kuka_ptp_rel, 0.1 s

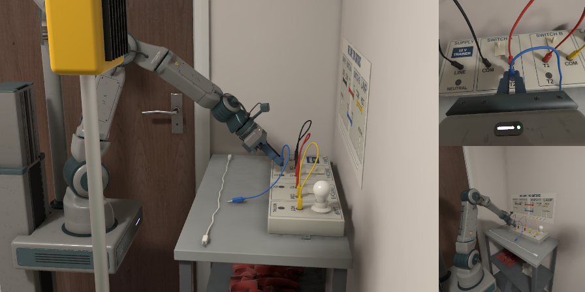R joints -34 13 -18 116 -49 13 62, 617 122 955, 72 -2 -70, -2 -100 1, 11. Torso joints 381. Base. Camera 595 -1491 1482, -9 95 -29, 100 10 0

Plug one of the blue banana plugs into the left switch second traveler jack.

PTP_REL {A1 -0.97, A2 0.39, A3 -1.14, A4 0.33, A5 -1.17, A6 -0.66, A7 1.42}
GRIP(0.0)
